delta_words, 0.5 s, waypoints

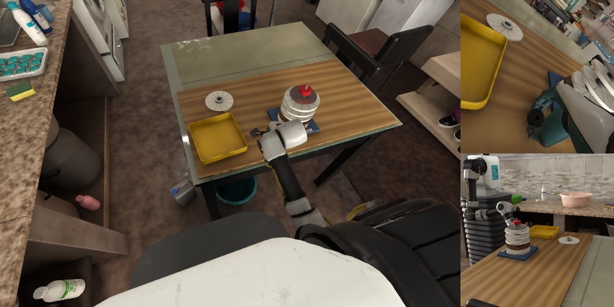R 166 642 435, 0 100 -1, 4 1 100, 28, tips 16 26 124, 24 68 125, 6 69 125, -10 43 56, -22 42 51. Base. Camera 670, 0 86 51, 100 -1 0

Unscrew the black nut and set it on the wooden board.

R up 11 cw 1 open 15t500490500i500509500m500509500r500499501l500499501 B500500500
